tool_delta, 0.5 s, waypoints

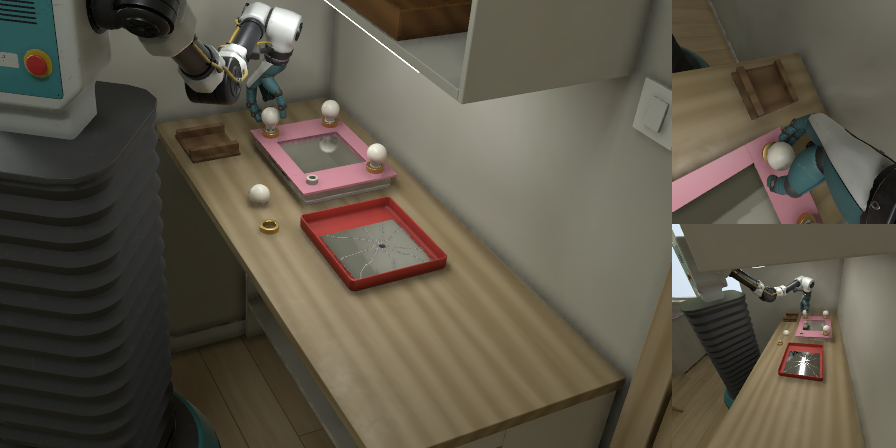R -102 937 1877, 32 93 -21, -78 38 50, 55, tips 15 12 124, 24 82 126, 6 81 126, -10 40 66, -21 39 59. Base. Camera 1033, 3 55 83, 100 -6 0

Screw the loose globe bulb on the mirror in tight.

R499500500500446369499t500500500i500500500m500500500r500500500l500500499 B500500500
